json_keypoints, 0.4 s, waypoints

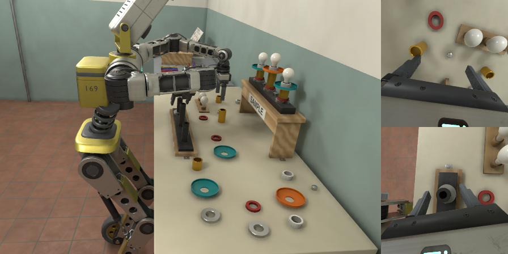R 297 235 89, -13 50 -86, 97 26 0, 71. L 512 276 122, 0 0 -100, 0 100 0, 110. Base. Camera 153 -1155 618, 13 89 -43, 99 -12 7
{"right": {"points": [312.2, 174.8, 191.5, 252.5, 222.9, 88.5, 340.7, 246.2, 88.7]}, "left": {"points": [512.4, 276.5, 241.8, 512.2, 341.3, 121.7, 512.5, 211.3, 121.9]}, "base": [0.0, 0.0, 0.000]}

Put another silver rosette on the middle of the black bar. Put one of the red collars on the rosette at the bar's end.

{"right": {"points": [328.6, 131.5, 259.2, 268.8, 179.5, 156.3, 357.0, 202.8, 156.3]}, "left": {"points": [497.2, 264.9, 227.9, 470.0, 302.3, 108.7, 493.6, 217.5, 109.3]}, "base": [-0.2, 0.0, 0.000]}
